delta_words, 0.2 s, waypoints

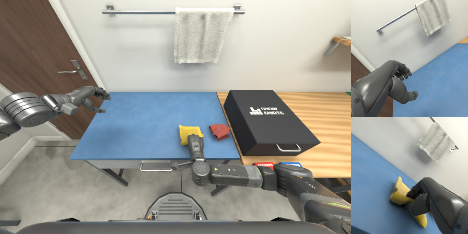R 81 584 333, 0 82 58, -1 -58 82, 6, tips 10 32 125, 20 53 126, 2 53 127, -13 48 123, -27 49 109. L -311 349 382, 24 89 38, -15 42 -89, 46, tips 15 -16 125, 21 -77 126, 4 -78 126, -12 -78 122, -28 -80 110. Base. Head 0 48. Camera 772, 0 75 66, 100 0 0

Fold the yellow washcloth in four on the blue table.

R down 2 near 4 tipaway 0 close 6t507527490i499487495m503488494r500498499l500501500 L right 0 open 1t500500500i500500500m500500500r500500500l500500500 B500500500
